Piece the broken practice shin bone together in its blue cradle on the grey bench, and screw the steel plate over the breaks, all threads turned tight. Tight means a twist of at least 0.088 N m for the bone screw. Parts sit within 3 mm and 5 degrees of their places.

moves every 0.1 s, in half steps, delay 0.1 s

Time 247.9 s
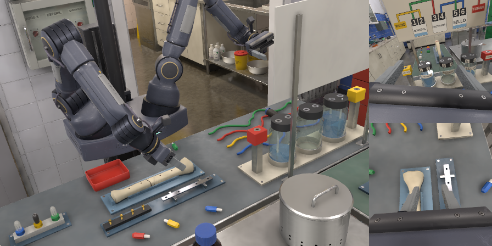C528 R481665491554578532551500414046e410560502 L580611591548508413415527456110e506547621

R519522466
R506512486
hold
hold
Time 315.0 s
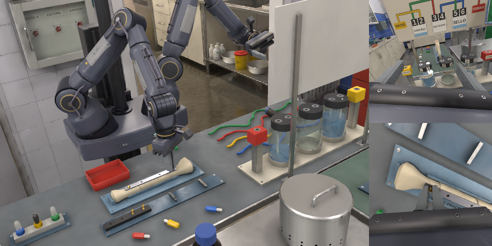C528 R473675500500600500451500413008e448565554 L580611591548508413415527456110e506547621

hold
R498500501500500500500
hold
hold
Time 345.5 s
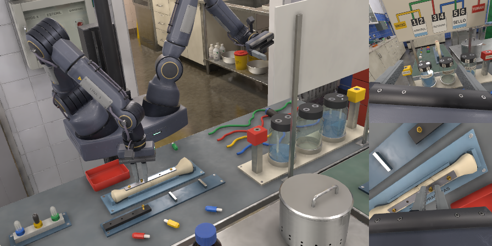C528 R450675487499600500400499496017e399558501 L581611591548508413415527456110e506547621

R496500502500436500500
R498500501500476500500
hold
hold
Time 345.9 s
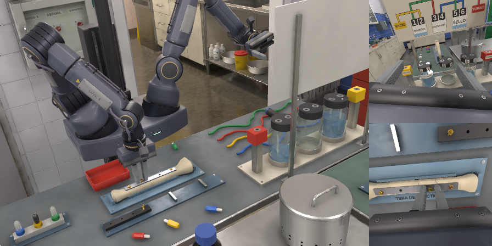C528 R450675487499600500414499449017e397560498 L580611591548508413415527456110e506547621

R498498501500502500483
hold
R497496499
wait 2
R498500501
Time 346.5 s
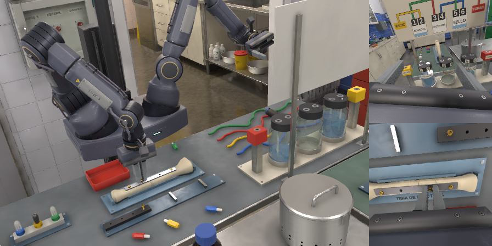C528 R450675486499600500414499449008e396560498 L580611591548508413415527456110e506547621

R498500501499508498500
R498500501501546497500
R498500501501588497500
R498500501500606500500
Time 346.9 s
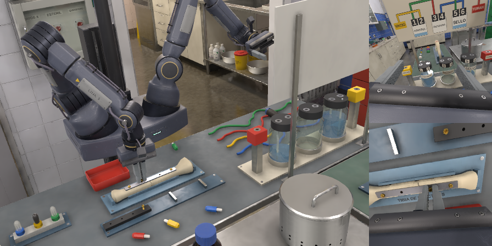C528 R450675486500600500407500462008e397559499 L580611591548508413415527456110e506547621

R498500501500608500500
R498500501500612500500
R498500501500610500500
R498500501500612500500e530486530
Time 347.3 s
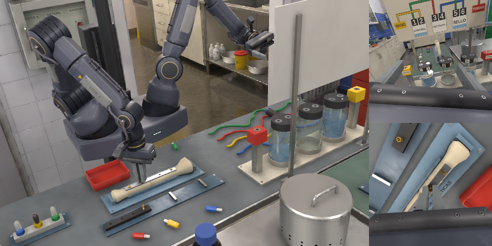C528 R450675487500600500409500542008e402557503 L581611591548508413415527456110e506547621

R498500501499610498500
R498500501500610500500
R498500501500612500500
R498500501500612500500
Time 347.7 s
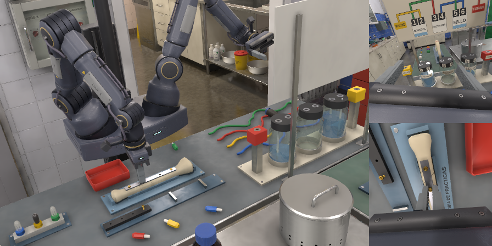C528 R450675487500600500470500595008e408554509 L581611591548508413415527456110e506547621

R498500501500612500500
R497500499500612500500
R497500499500612500500
R498500501500610500500e537498535
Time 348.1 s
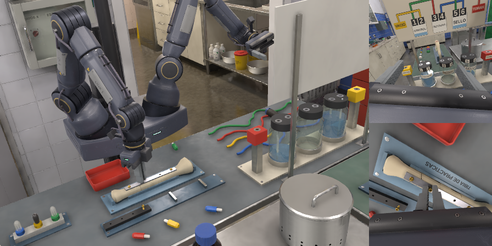C528 R450675487500600500552500586008e414553515 L581611591548508413415527456110e506547621

R496500502500610500500
R496500502500612500500
R496500502500612500500
R496500502500612500500
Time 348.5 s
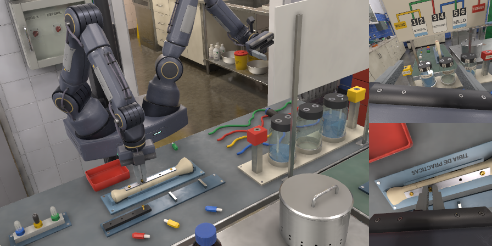C528 R450675486500600500598500520008e421553523 L581611591548508413415527456110e506547621

R496500502500610500500
R497500499500610500500
R497500499500610500500
R498500501500612500500
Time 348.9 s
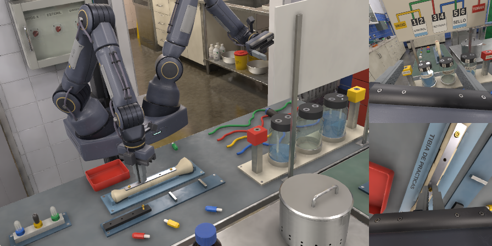C528 R450675487500600500580500440008e429554530 L581611591548508413415527456110e506547621

R496500502500610500500
R496500502500610500500
R496500502500612500500e543526539
R498500501500612500500
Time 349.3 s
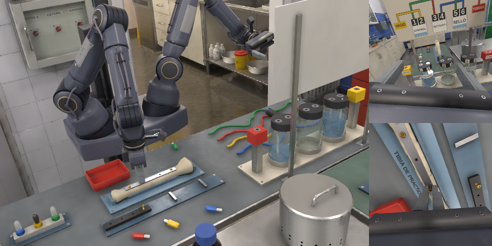C528 R450675487500600500509500400008e438558537 L581611591548508413415527456110e506547621

R497500499500612500500
R497500499500612500500
R496500502500602500500
R496500502500566500500
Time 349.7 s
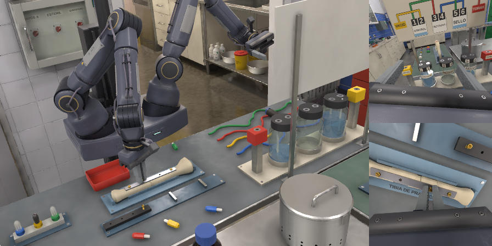C528 R450675486500600500432500426008e447564545 L581611591548508413415527456110e506547621

hold
hold
R498500501500500500500
hold
hold
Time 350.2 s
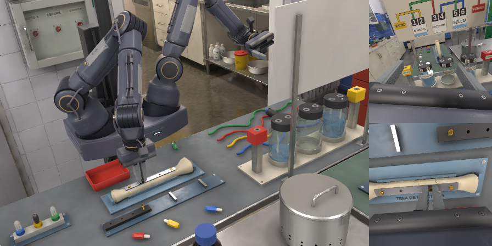C528 R450675487500600500414500449008e449567547 L580611591548508413415527456110e506547621

R497500499499500498510
hold
hold
hold
R496500502500492500500
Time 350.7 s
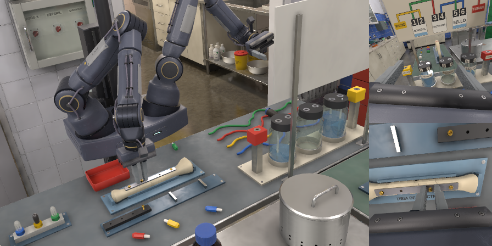C528 R450675486500600500414500449018e449567547 L581611591548508413415527456110e506547621

R496498502500452500500
R498498501500412500500e476478478
R500498500500392500500
R498498501500388500500
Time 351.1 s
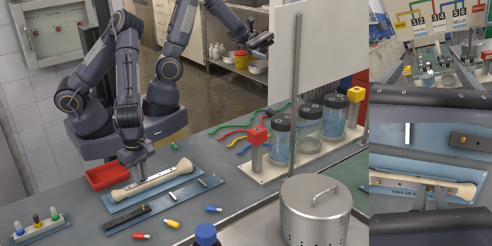C528 R450675486500600500436500424018e446564544 L581611591548508413415527456110e506547621

R498498501500390500500
R498500501500388500500
R498500501499388498500
R497498499499390498500
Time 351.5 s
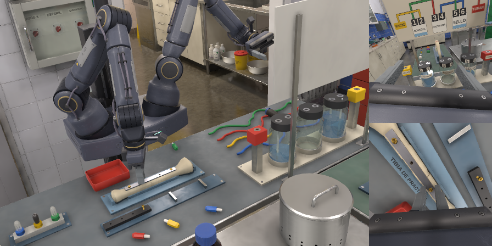C528 R450675487500600500504500400018e438558537 L581611591548508413415527456110e506547621

R497498499500390500500
R498498501500390500500
R498498501500392500500
R496500502500388500500
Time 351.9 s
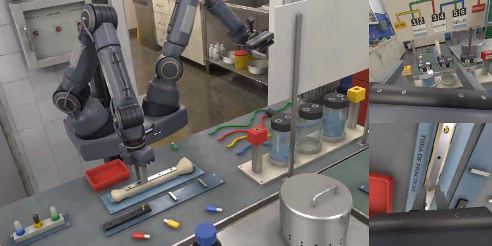C528 R450675486500600500577500436018e429554529 L580611591548508413415527456110e506547621

R496500502500390500500
R496498502500390500500
R497498499500390500500e471498472
R497500499500390500500
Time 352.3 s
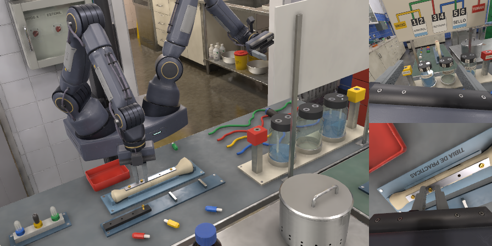C528 R450675487500600500597500525018e421553522 L581611591548508413415527456110e506547621

R498500501500388500500
R496498502499388498500
R496498502499388498500
R498498501500388500500
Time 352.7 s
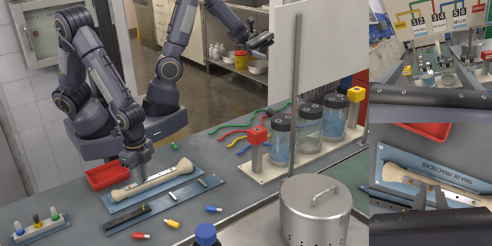C528 R450675487500600500547500588018e414553515 L581611591548508413415527456110e506547621

R498500501500388500500
R497500499500388500500
R496498502500390500500
R498498501500388500500
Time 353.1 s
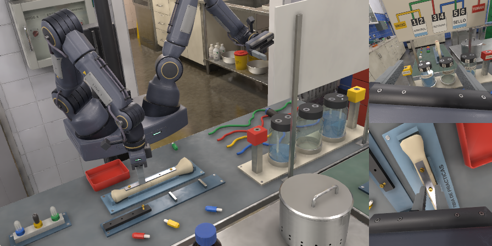C528 R450675486500600500476500597018e407554508 L581611591548508413415527456110e506547621

R498500501499390498500e481510478
R498500501499386498500
R496498502498388501500
R496500500498390501500
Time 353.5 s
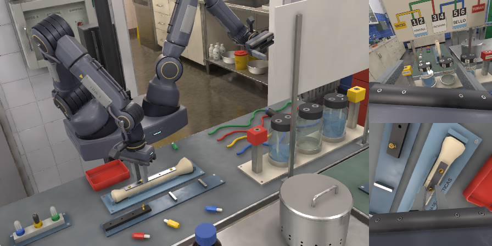C528 R450675487500600500407500537018e402557503 L581611591548508413415527456110e506547621

R498500501500390500500
R498500501500396500500
R498498501500434500500
R498498501500478500500
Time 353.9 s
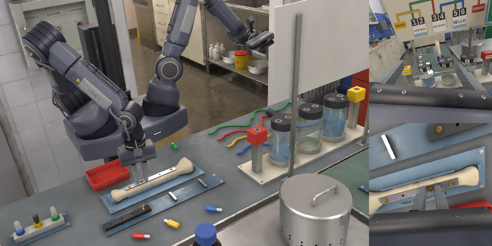C528 R450675486500600500409500458018e397560498 L580611591548508413415527456110e506547621

hold
hold
R498500501502500499482
hold
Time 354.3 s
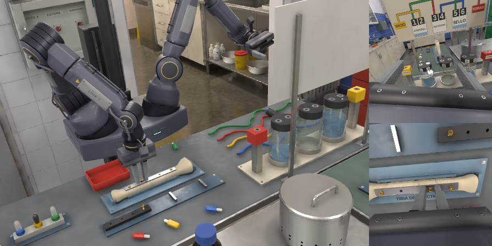C528 R450675487500600500414500449018e396560498 L580611591548508413415527456110e506547621

hold
R496500502
hold
hold
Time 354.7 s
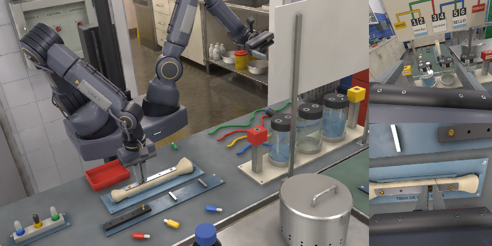C528 R450675487500600500414500449008e396561497 L580611591548508413415527456110e506547621

R497500499500508500500
R497500499500548500500
R498500501500588500500
R498500501500606500500
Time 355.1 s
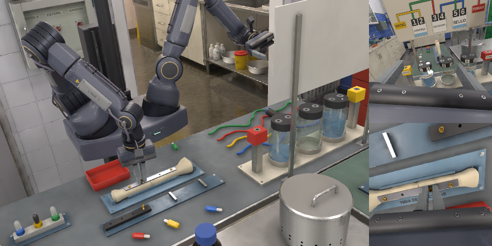C528 R450675486500600501404500471008e397560498 L580611591548508413415527456110e506547621

R498500501500610500500
R498500501500614500500
R498500501500612500500
R498500501500610500500e530486530
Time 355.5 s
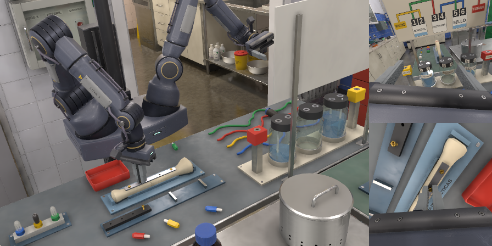C528 R450675486500600500409500542008e402557503 L581611591548508413415527456110e506547621

R496500502500610500500
R496500502500610500500
R498500501500610500500
R498500501502610499500
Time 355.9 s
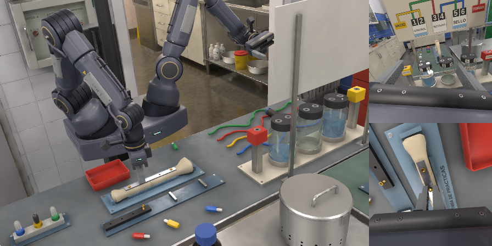C528 R450675487501600500481500598008e408554509 L581611591548508413415527456110e506547621

R498500501502612499500
R496500502500612500500
R496500502500610500500
R498500501502612499500e539500534
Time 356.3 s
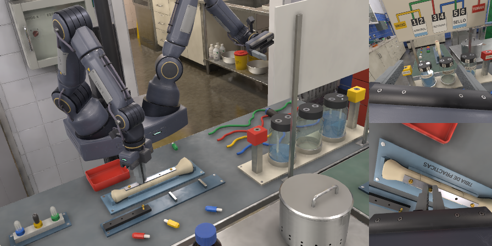C528 R450675487500600500559500580008e414553515 L581611591548508413415527456110e506547621

R497500499502612499500
R498500501500610500500
R496500502500614500500
R496500502500610500500
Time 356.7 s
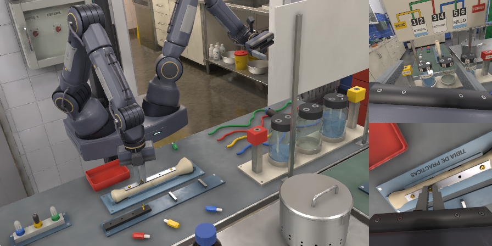C528 R450675487500600500600500508008e422553523 L581611591548508413415527456110e506547621

R497500499502608499500
R498500501502610499500
R496502502500610500500
R496502502500610500500
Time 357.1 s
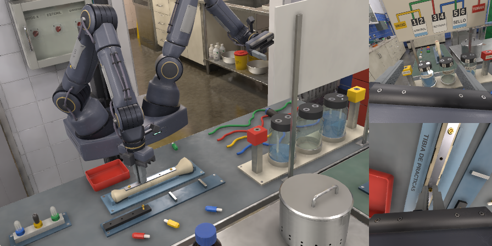C528 R450676487500600500574500432008e430555530 L581611591548508413415527456110e506547621

R496500500500612500500
R496502500500612500500
R498502501500610500500
R498500501500612500500
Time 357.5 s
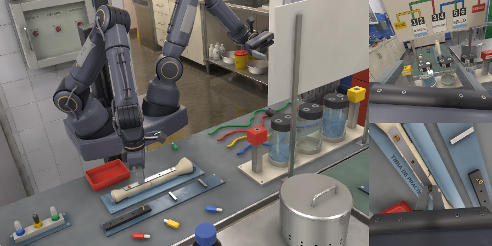C528 R450676486501600500498500400008e438558537 L581611591548508413415527456110e506547621

R496500502500610500500
R496502502500610500500
R498500501500602500500e537536531
R498500501502562499500
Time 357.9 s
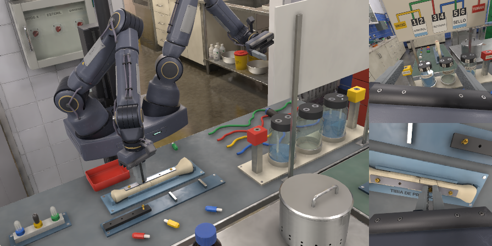C528 R450676486501600500431500427008e446564544 L581611591548508413415527456110e506547621

R496500502500522500500
R496500500
hold
hold
hold
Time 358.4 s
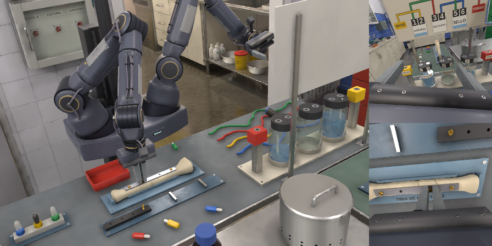C528 R450676487501600500414500449008e449567547 L581611591548508413415527456110e506547621

R496500502500500500510
R496500502500500500509
hold
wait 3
R499500498500476500500
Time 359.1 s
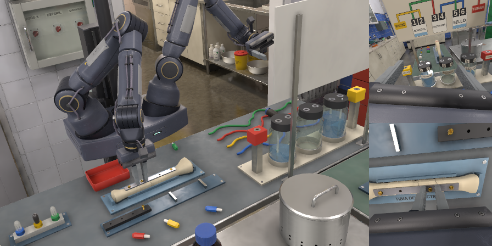C528 R450676487500600500414500449018e449567547 L581611591548508413415527456110e506547621

R499500498500430500500
R498498501500398500500
R498498501500390500500
R498498501500390500500
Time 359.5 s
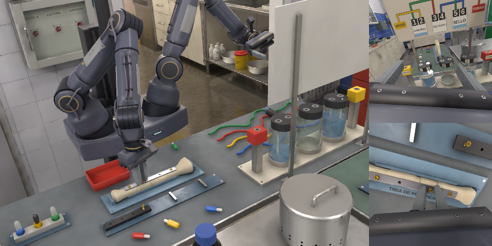C528 R450676486500600500436500423017e445563543 L581611591548508413415527456110e506547621

R498498501499388498500e465476468
R497498499499386498500
R496500502500388500500
R498498501500390500500
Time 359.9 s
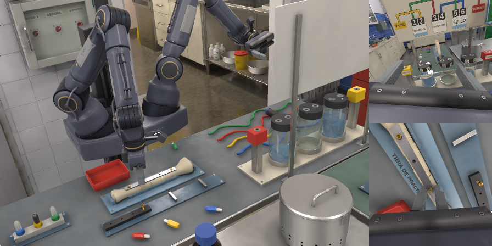C528 R450676486500600500525500403017e437558536 L581611591548508413415527456110e506547621

R498498501500390500500
R497498499499388498500
R498498501500390500500
R498498501500388500500
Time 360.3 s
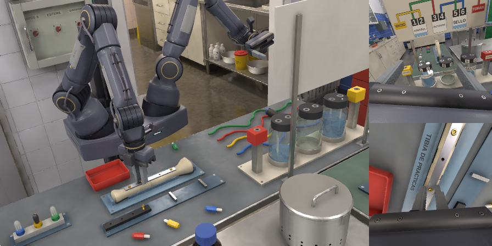C528 R450676487500600500588500453017e429554528 L581611591548508413415527456110e506547621

R498500501500390500500
R496500500499388498500
R496498500499388498500
R496498502500390500500
